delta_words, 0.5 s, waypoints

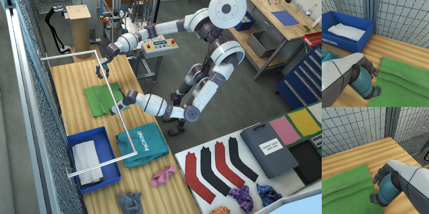R -194 1563 1283, 22 80 -55, -90 39 21, 34, tips 22 30 153, 30 85 155, 6 85 154. L -74 1566 996, -22 81 55, 49 -40 78, 34, tips 21 -31 153, 30 -85 155, 6 -85 154. Base. Camera 1669, 16 82 55, 98 -19 0

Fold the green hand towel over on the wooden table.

R right 50 down 5 away 1 tipaway 14 ccw 25 tipleft 16 close 1t500500500i500500500m500500500 L right 43 down 5 away 41 tipnear 21 cw 25 tipleft 2 open 1t500501500i500500500m500499500 B500500500
